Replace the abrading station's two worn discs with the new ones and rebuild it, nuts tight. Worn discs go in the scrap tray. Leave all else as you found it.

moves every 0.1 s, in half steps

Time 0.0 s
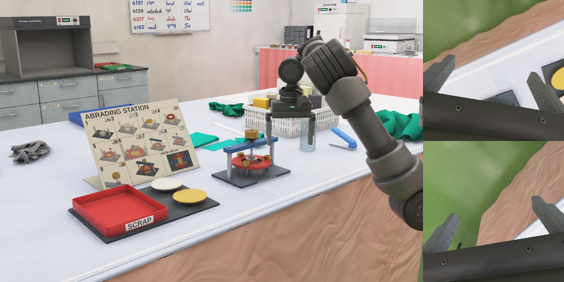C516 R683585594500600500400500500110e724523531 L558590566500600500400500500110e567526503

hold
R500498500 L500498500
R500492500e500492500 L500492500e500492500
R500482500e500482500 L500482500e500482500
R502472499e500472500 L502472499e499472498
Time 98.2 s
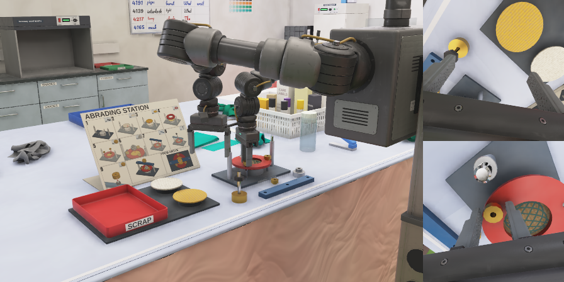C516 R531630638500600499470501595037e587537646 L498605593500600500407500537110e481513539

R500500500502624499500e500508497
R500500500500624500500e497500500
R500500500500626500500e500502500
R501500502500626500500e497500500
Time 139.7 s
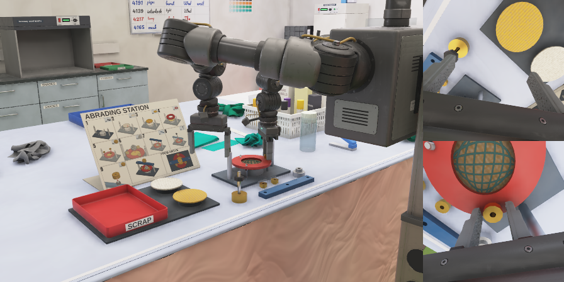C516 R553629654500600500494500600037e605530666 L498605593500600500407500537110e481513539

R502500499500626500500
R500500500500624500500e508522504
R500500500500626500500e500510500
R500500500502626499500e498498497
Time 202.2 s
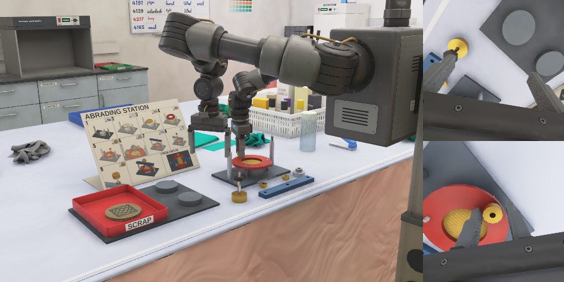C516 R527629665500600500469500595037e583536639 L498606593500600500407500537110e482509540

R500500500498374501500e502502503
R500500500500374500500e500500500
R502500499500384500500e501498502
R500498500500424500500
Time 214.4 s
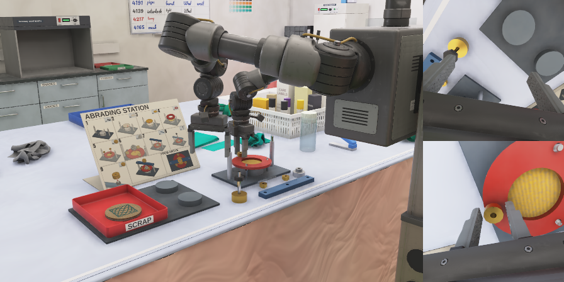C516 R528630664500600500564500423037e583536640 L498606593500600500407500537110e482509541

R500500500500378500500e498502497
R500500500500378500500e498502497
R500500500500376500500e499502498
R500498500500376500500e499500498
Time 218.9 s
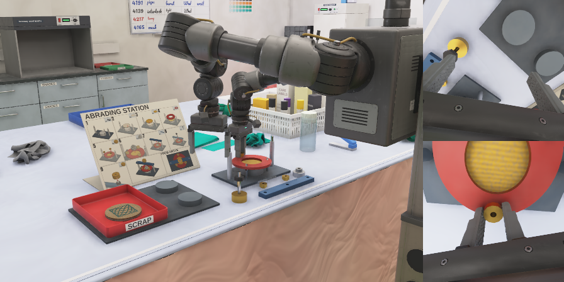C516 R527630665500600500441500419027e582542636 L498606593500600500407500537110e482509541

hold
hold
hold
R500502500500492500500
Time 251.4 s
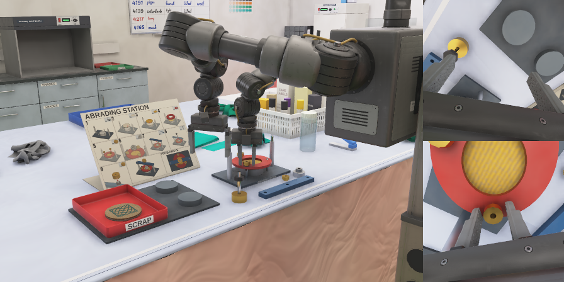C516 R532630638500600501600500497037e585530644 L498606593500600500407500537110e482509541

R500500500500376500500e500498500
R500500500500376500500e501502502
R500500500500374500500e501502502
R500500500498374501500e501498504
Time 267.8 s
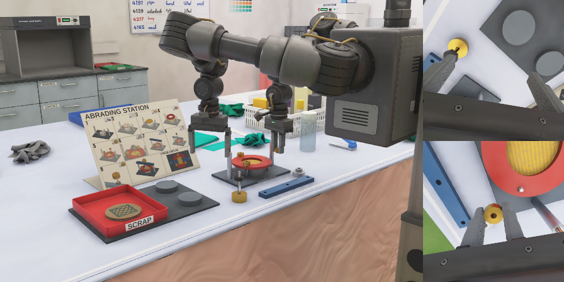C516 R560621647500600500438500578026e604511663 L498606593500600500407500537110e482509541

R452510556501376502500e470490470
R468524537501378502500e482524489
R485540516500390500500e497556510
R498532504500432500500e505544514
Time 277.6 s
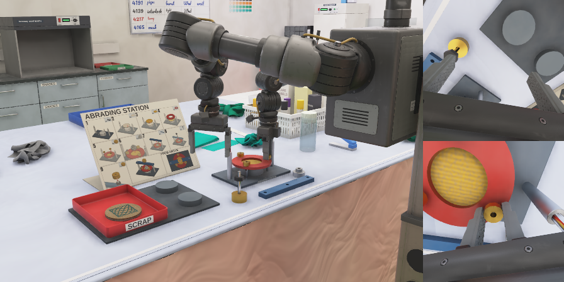C516 R553629654500600500557500582027e607537667 L498605593500600500407500537110e482509541

R500500503500630500500e500498500
R500500503501628502500
R500500503501628502500e494492499
R500500503500628500500e496484498
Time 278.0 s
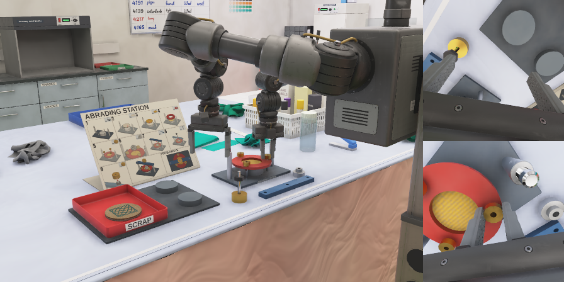C516 R553629654500600500600500508027e607537667 L498605593500600500407500537110e482509541

R500500503500628500500e496482498
R500500503500630500500
R500500503500628500500e497500500
R500500503500630500500e497496500
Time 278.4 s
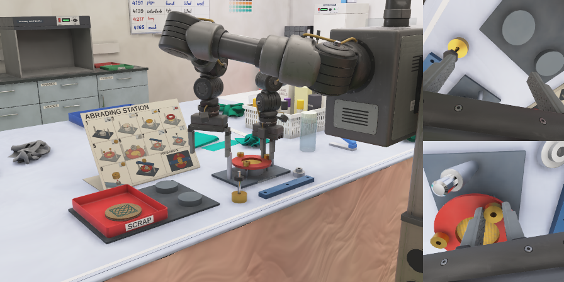C516 R553629654500600500576500435027e607536667 L498606593500600500407500537110e482509541

R500500503502628499500e498494497
R500500503502630499500e502500499
R500500503500628500500e500498500
R500500503500628500500e500496500
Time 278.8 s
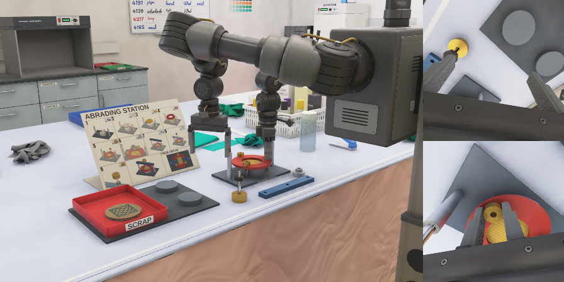C516 R553630654500600500496500400027e606536667 L498606593500600500407500537110e482509541

R500500503500626500500
R501500502500602500500
R501500502500554500500
R501500502500518500510
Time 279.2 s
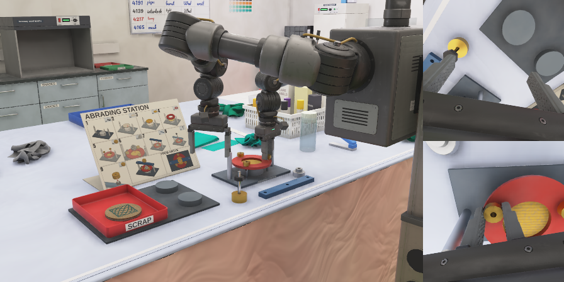C516 R553630654500600499435500424027e607538667 L498606593500600500407500537110e482509541

hold
hold
hold
R500500500500472500500
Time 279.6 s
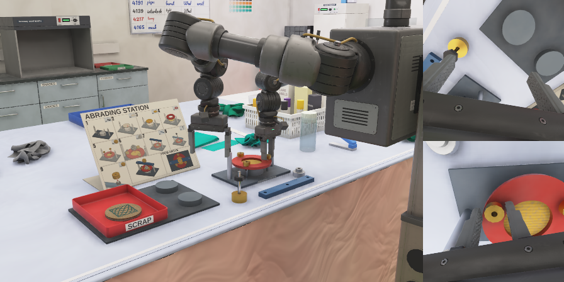C516 R553630655500600499434500425037e607538667 L498606593500600500407500537110e482509541

R500500500500426500500e493478498
R500500500500390500500
R500498500500376500500
R500498500500376500500e490466493
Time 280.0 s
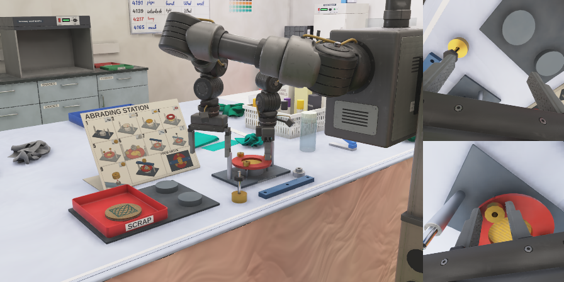C516 R553630655501600500491500400037e606534667 L498606593500600500407500537110e482509541

R500500500500372500500
R500500500500374500500
R502500499500376500500e487466490
R500498500500376500500
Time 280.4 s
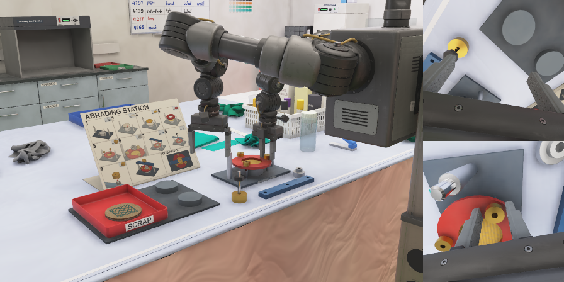C516 R553630655501600500578500438037e603527665 L498606593500600500407500537110e482509541

R500498500500376500500
R500500500500374500500e495484496
R501500502500374500500e500496500
R502500499500374500500e502496503
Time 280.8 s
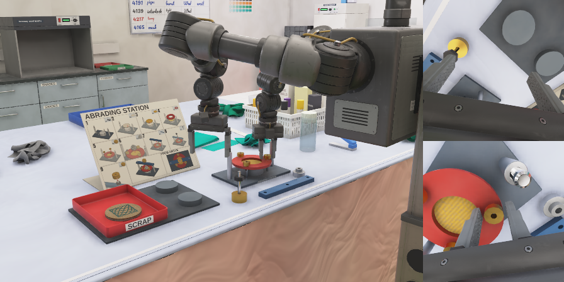C516 R553630655500600501598500520037e602523663 L498606593500600500407500537110e482509541

R500500500498376501500e502496503
R500498500498374501500e504498505
R500500500500374500500e502500503
R500502500500374500500e500502500
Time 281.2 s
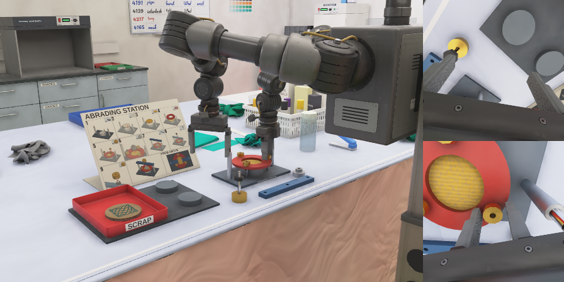C516 R553630655500600500547500588037e602523663 L498606593500600500407500537110e482509541

R500500500500374500500e502500503
R500498500500376500500e501498502
R502500499500374500500e500500500
R502500499500376500500e500502500
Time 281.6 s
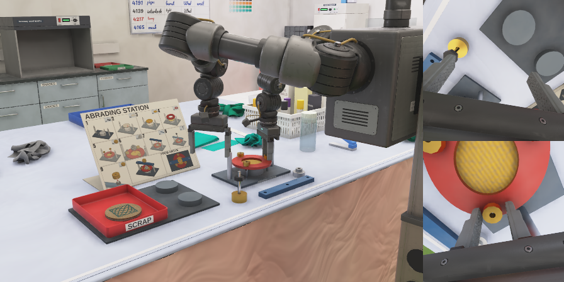C516 R553630655500600500462500593037e602523663 L498606593500600500407500537110e482509541

R500498500500374500500e502502503
R500500500500376500500e500504500
R500502500500374500500e500500500
R500500500498400501500
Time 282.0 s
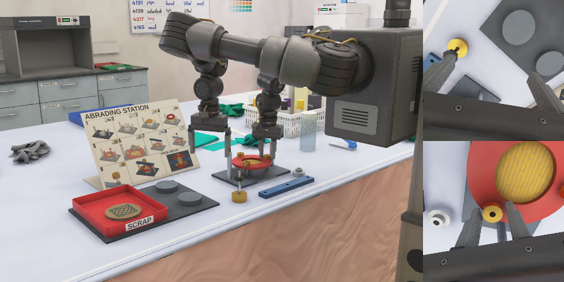C516 R553630655500600500405500532037e602523663 L498606593500600500407500537110e482509541

R500500500500446500500
R500498500
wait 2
R500500500500500500478
hold
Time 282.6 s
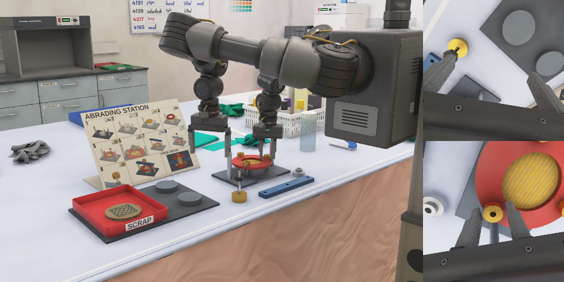C516 R553630655500600500402500519037e601522663 L498606593500600500407500537110e482509540

hold
hold
hold
hold
hold
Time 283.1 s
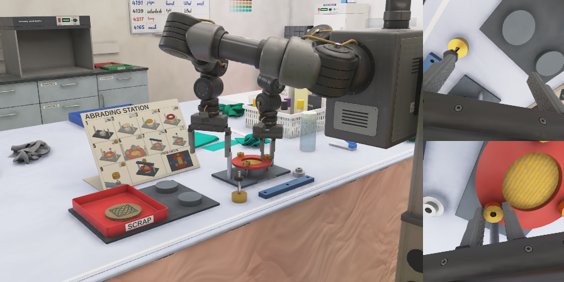C516 R553630655500600500402500519027e601522663 L498606593500600500407500537110e482509540

hold
R500498500500526500500
R500500500500572500500
R500500500500610500500
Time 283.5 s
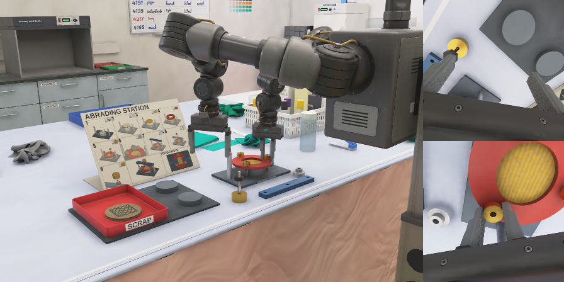C516 R553630655500600500412500548027e602524664 L498606593500600500407500537110e482509540

R498500501501624502500
R498500501501626502500
R498500501501626502500
R498500501501626502500
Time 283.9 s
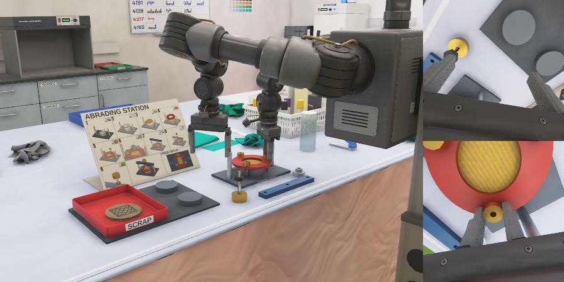C516 R553630654500600500481500598027e605530666 L498605593500600500407500537110e482509540

R497500502501624502500
R497500502501624502500
R498500504501628502500e505514504
R498500504500626500500e500502500
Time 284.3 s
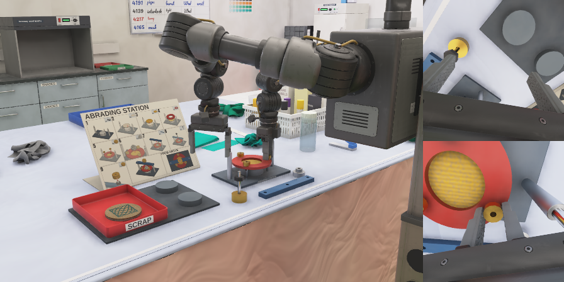C516 R553630654500600500563500577027e607536667 L498606593500600500407500537110e482509540

R498500504502624499500e500496497
R498500504502624499500e500498497
R499500506503626500500e499496498
R499500506502628499500e496494498
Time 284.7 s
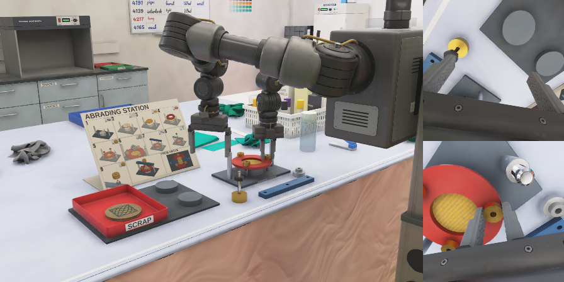C516 R553630654500600500600500502027e606536667 L498605593500600500407500537110e482509540

R499500506502626499500e499500498
R501500504502626499500e499498498
R501500504502626499500e499498498
R501500504502628499500e499500498
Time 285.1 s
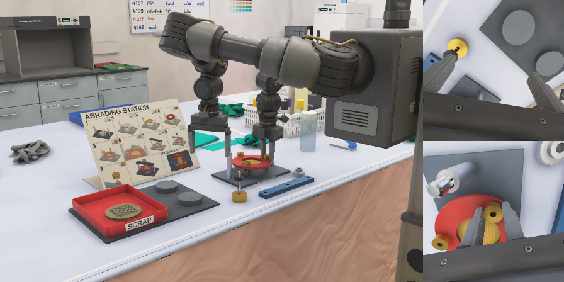C516 R552630654500600500566500425027e606535667 L498606593500600500407500537110e482509540

R501500504502626499500e499500498
R502500503500626500500e501502502
R502500503500626500500e501500502
R502500503500628500500e501504502
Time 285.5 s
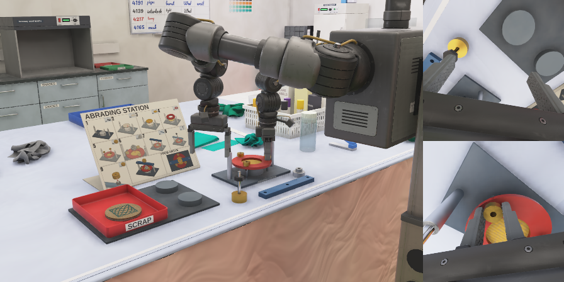C516 R552630654500600500484500401027e606536667 L498606593500600500407500537110e482509540

R502500503499628498500
R502500503499600498500
R501500502500554500500
R501500502500516500510
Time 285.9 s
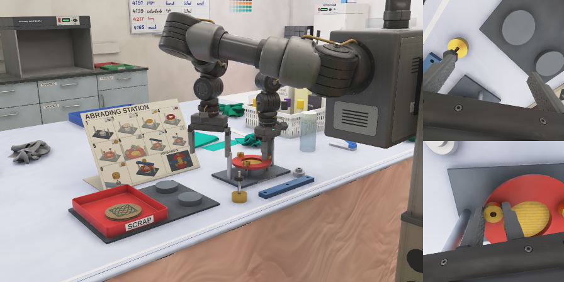C516 R552630655500600500434500425027e607539667 L498606593500600500407500537110e482509540

hold
hold
hold
R502500499500472500500
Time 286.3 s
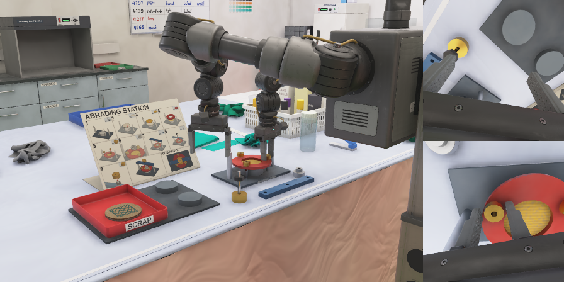C516 R553630655500600500434500425037e607539667 L498606593500600500407500537110e482509540

R502500499500426500500
R502498499500390500500e493472498
R500498500500378500500
R500498500500374500500
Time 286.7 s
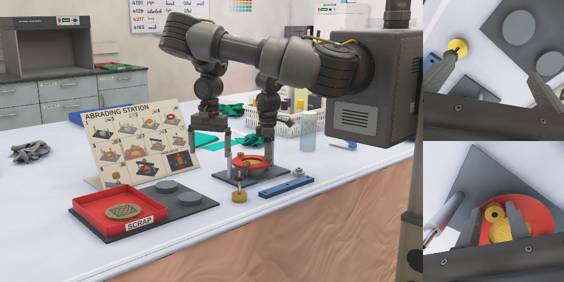C516 R553630655501600500502500400037e606535667 L498606593500600500407500537110e482509540

R500500500500374500500e487466492
R500500500500374500500
R500498500500376500500
R500500500500376500500
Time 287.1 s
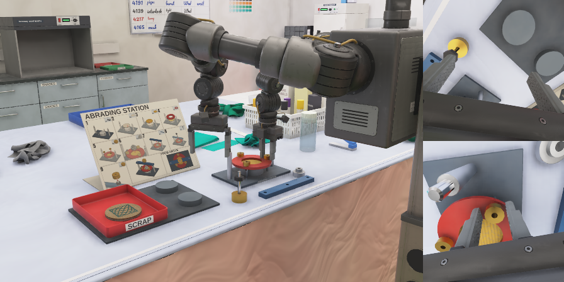C516 R553630655501600500571500429037e604529665 L498606593500600500407500537110e482509540

R500500500500374500500e488466491
R500500500500376500500
R500498500500376500500e496484495
R500498500500376500500e500496500
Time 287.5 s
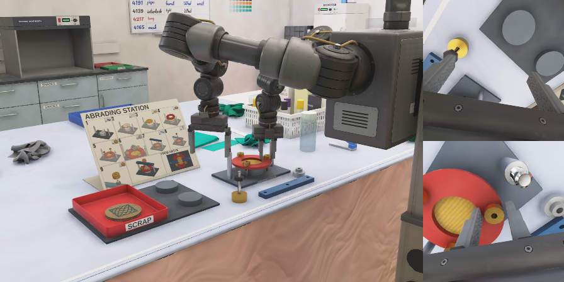C516 R553630655500600501598500520037e602523663 L498606593500600500407500537110e482509540

R503500500500376500500e505502506
R500498503500376500500e500500500
R502504499500372500500e502502503
R499500498500374500500e504500505
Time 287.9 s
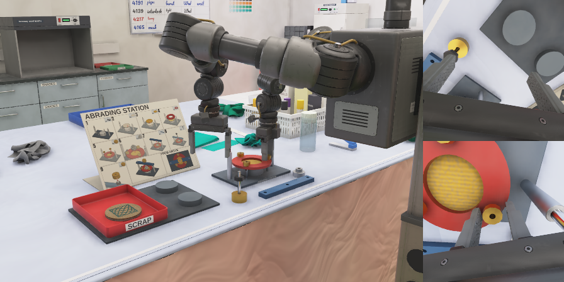C516 R553630655500600501557500582037e602524663 L498606593500600500407500537110e482509540

R500496500500376500500e504496505
R502500499500374500500e501498502
R500500500500374500500e502498503
R500502500500374500500e500502500
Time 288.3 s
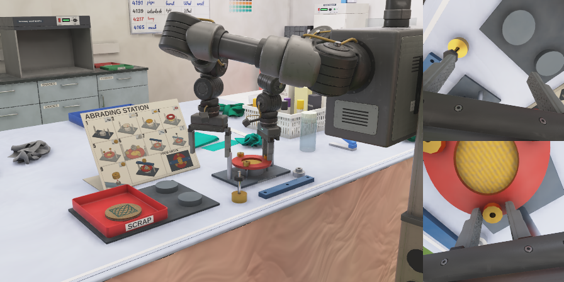C516 R553630655499600500473499596037e602523664 L498606593500600500407500537110e482509541

R500500500500376500500e500498500
R500498500500376500500e501498502
R502500499500374500500e502502503
R500500500500400500500e502502503
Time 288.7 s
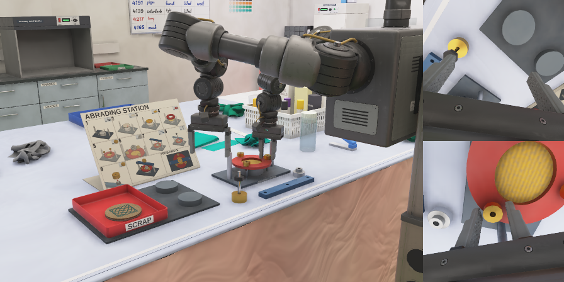C516 R553630655499600500406499533037e602523664 L498605593500600500407500537110e482509541

R500500500500446500500
hold
hold
hold
R503500500500502500478
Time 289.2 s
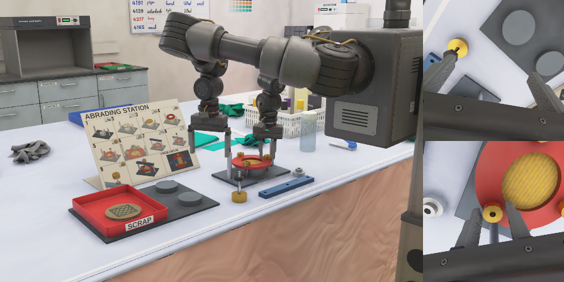C516 R553630655499600500402499519037e602523664 L498606593500600500407500537110e482509540

hold
R500500500
hold
hold
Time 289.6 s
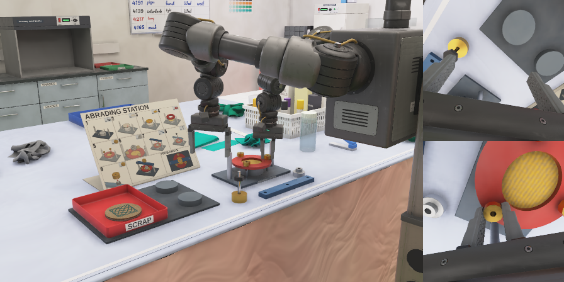C516 R553630655499600500402500520025e602523664 L498606593500600500407500537110e482509540

hold
R500500500500508500500
R500500500500548497500
R500500500500592497500
R500500500499620498500
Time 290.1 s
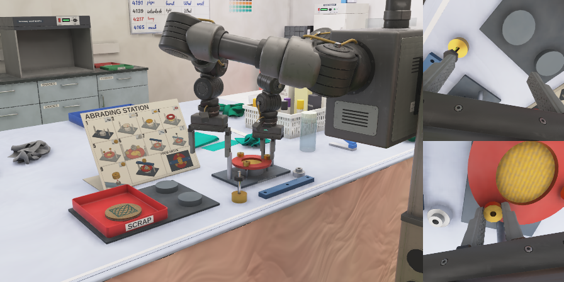C516 R553630655500600500408500540025e603526665 L498606593500600500407500537110e482509540

R499500498500624500500
R497500500500628500500
R497500500500626500500
R497500502500626500500
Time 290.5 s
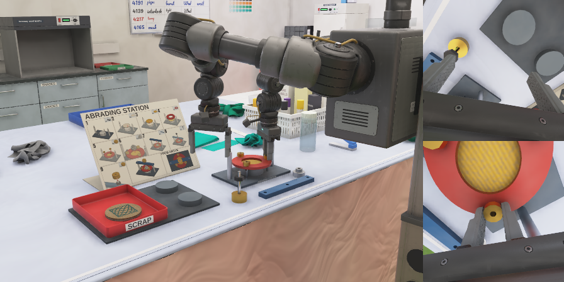C516 R553630654500600500481500598025e606532667 L498605593500600500407500537110e482509540

R497500502500626500500
R497500502500626500500e504514502
R497500502500626500500e500504500
R496500505500626500500e500500500
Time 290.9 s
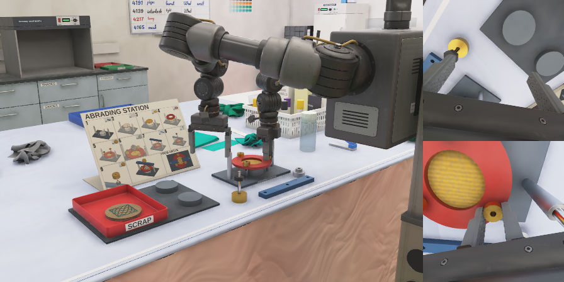C516 R553630654500600500554500584025e607536667 L498606593500600500407500537110e482509540

R496500505500626500500e499496498
R498500507500628500500e500500500
R498500507500628500500e500498500
R499500506500626500500e504502502
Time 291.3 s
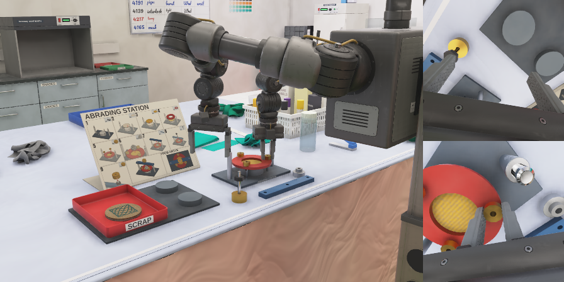C516 R553630654500600500600500502025e607536667 L498606593500600500407500537110e482509540

R500500507500626500500e498498501
R500500507500626500500e501498502
R502500506502628499500e499498498
R502500506502628499500e499498498
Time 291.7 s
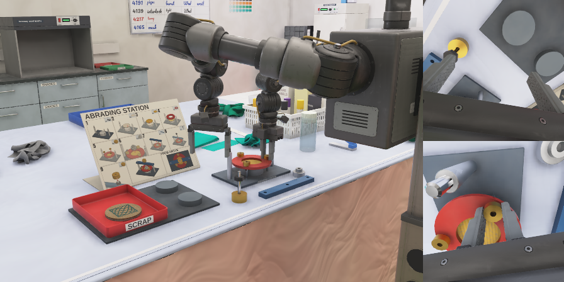C516 R552630654500600500565500424025e607536667 L498606593500600500407500537110e482509540

R502500506502624499500e499500498
R504500505502626499500e499496498
R504500505502626499500e499496498
R504500505500628500500e498500501
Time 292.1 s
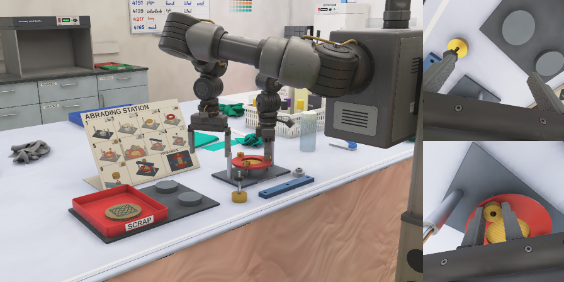C516 R552630654499600500495500400025e606536667 L498605593500600500407500537110e482509540

R504500502500618500500
R504500502499578498500
R504500502499532498512
hold
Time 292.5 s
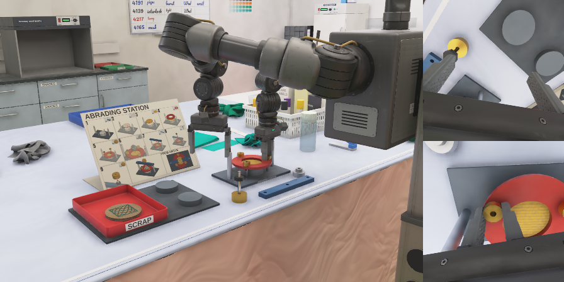C516 R552630655500600500434500425025e607538667 L498606593500600500407500537110e482509540

hold
R500500500
R500500500500492500500
R499500498500452500500
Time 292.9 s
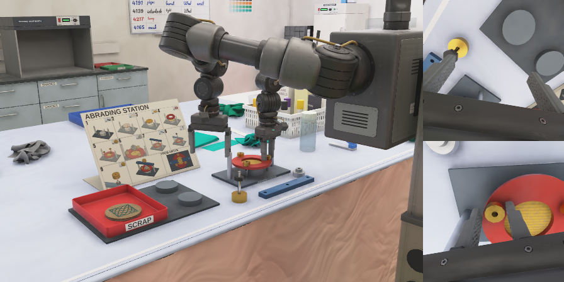C516 R553630655500600500435500424037e607538667 L498606593500600500407500537110e482509540

R499500498500406500500e491472494
R499498498500380500500
R500498500500374500500
R502500499500374500500
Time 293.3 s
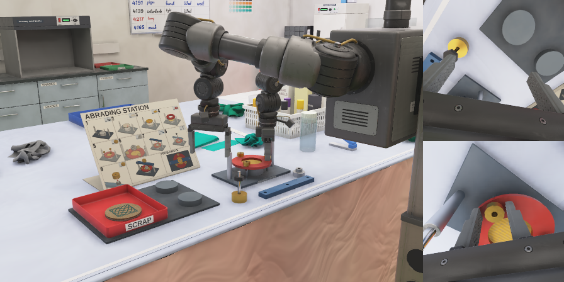C516 R553630655500600500503500400037e605533666 L498606593500600500407500537110e482509540

R500500500500376500500e490470493
R500500500500374500500
R500498500500376500500
R500498500498376501500e490466490
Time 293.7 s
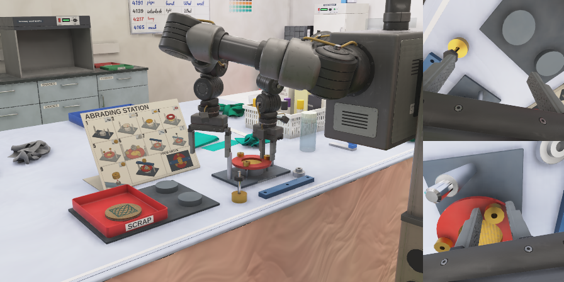C516 R553630655500600500578500437037e603527665 L498606593500600500407500537110e482510540

R501500502498374501500e494474495
R501500502500374500500e497490500
R500500500500374500500e500498503
R502502499500376500500e500502500
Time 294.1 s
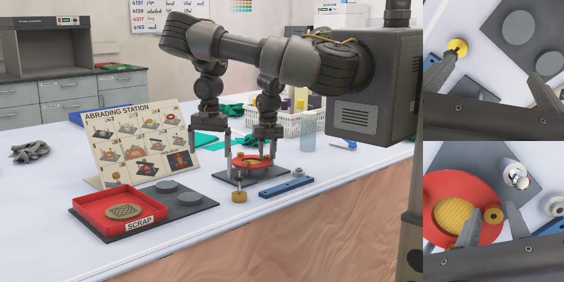C516 R553630655500600500598500519037e602524664 L498605593500600500407500537110e482509541

R500498500500374500500e501500502
R500498500500374500500e500498500
R500498500500376500500e499500498
R502500499500376500500e499502498
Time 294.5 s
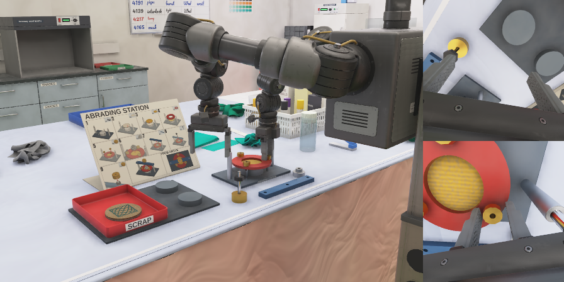C516 R553630655500600500557500582037e602524663 L498606593500600500407500537110e482509540

R500500500498376501500e500496500
R500500500498374501500e500496500
R500500500500376500500e500504500
R500500500500376500500e499504498
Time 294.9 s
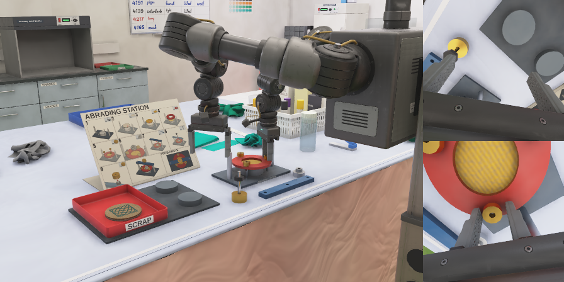C516 R553630655500600499474501597037e602524663 L498606593500600500407500537110e482509540

R500500500500374500500e499504498
R500500500500374500500e499502498
R502500499500382500500
R502500499500424500500e500498500
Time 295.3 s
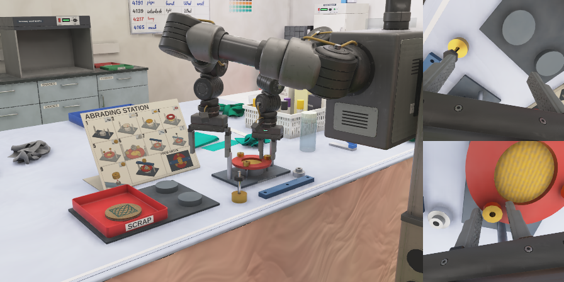C516 R553630655501600500406501534037e601524663 L498606593500600500407500537110e482510540

R500498500500466500500
hold
hold
hold
